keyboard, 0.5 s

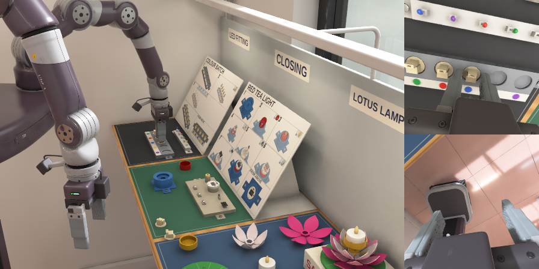R -238 540 800, 1 100 -1, -12 -1 -99, 94. L -165 667 1581, -1 100 0, 29 0 -96, 30. Base. Camera 700, -1 39 92, 100 2 0

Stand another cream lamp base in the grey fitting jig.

L> d8 r65 s62 e10 z16
